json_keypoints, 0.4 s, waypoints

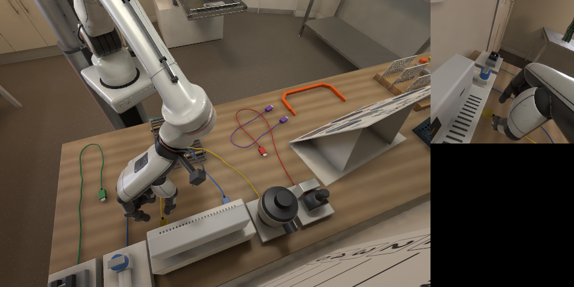R 676 -244 90, 23 -13 -97, -51 -86 -1, 18, tips 19 39 176, 22 94 178, 10 63 93, -14 60 83, -31 57 76. Base. Camera 878 -240 604, -39 41 -82, 72 69 0
{"arm": {"points": [648.1, -229.4, 206.2, 685.3, -227.9, 90.5, 665.9, -260.9, 90.2], "thumb": [19.3, 38.7, 175.7], "index": [22.2, 94.1, 177.9], "middle": [9.6, 62.5, 93.4], "ring": [-13.9, 60.2, 83.4], "little": [-30.9, 57.4, 75.6]}, "base": [0.0, 0.0, 0.000]}

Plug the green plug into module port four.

{"arm": {"points": [562.8, -257.6, 216.4, 599.6, -252.3, 100.3, 581.0, -290.2, 100.4], "thumb": [20.5, 36.3, 176.7], "index": [21.9, 97.1, 177.7], "middle": [8.8, 62.1, 102.5], "ring": [-13.9, 57.9, 93.1], "little": [-30.4, 55.6, 83.4]}, "base": [-0.5, 0.1, 0.000]}
